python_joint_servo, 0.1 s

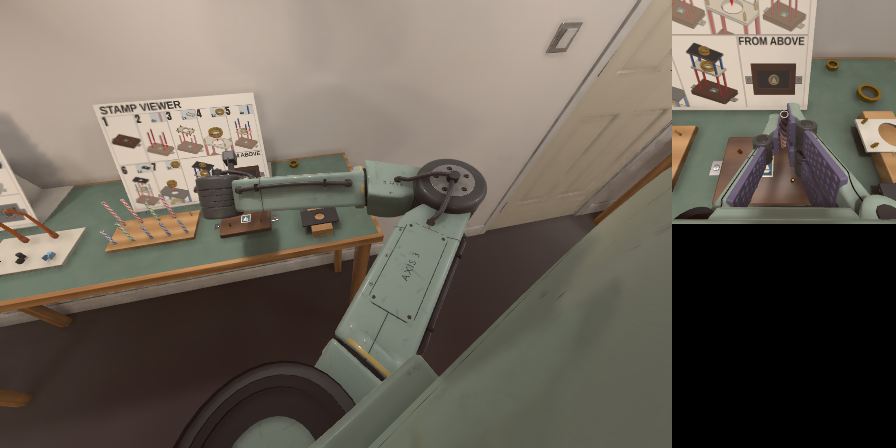R joints 75 101 -87 130 45 -77 -93, 772 -129 110, 76 -31 -57, -37 -93 0, 6. Torso joints 586. Base. Camera 221 -45 514, 56 -38 -74, -56 -83 0
arm.servo_j([1.303, 1.761, -1.520, 2.276, 0.780, -1.342, -1.625])
arm.gripper.move(0.006)
torso.move(0.586)
base.move(0.000, 0.000, 0.000)

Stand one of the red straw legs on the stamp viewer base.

arm.servo_j([1.339, 1.751, -1.530, 2.291, 0.767, -1.325, -1.636])
arm.gripper.move(0.000)
